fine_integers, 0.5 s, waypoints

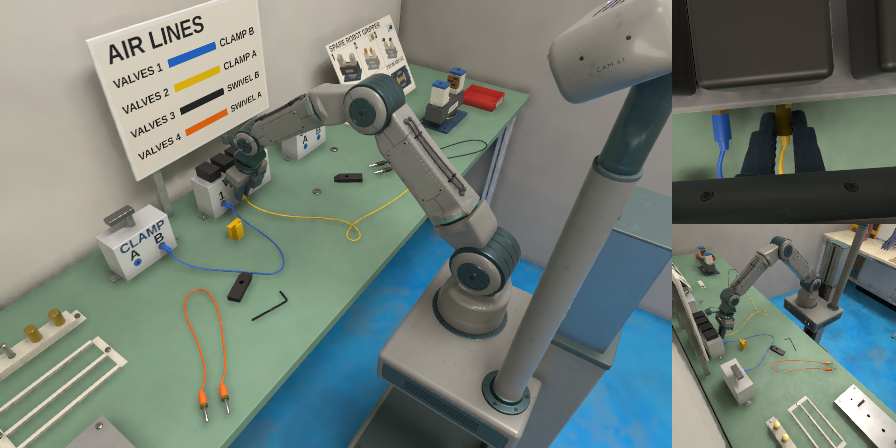R 731 33 43, 35 -1 -94, -2 -100 0, 12. Base. Camera -60 691 810, 43 -61 -66, -82 -58 0
73056,3334,4307,30874,-239,5650,1250,0,0,0

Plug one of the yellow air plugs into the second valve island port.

72809,3292,4498,30852,-256,5676,2650,-28,0,0
